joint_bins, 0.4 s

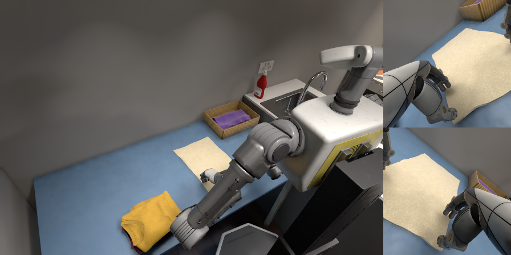R joints 28 21 -98 109 -17 -87 98, 355 40 43, 6 1 -100, 98 17 6, 47, tips 13 19 134, 25 82 135, 6 83 135, -11 83 131. L joints -11 49 -62 122 -31 -67 90, 321 247 43, 5 1 -100, -99 -16 -5, 47, tips 13 -19 134, 25 -83 135, 6 -82 135, -12 -83 132. Torso joints 905. Base. Camera -293 676 1081, 68 -32 -66, -38 -92 5

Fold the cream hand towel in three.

126 127 127 121 126 134 130 117 128 128 128 128 128 128 128 128 128 128 128 128 128 126 127 119 124 133 135 117 128 128 128 128 128 128 128 128 128 128 128 128 128 128 128 128
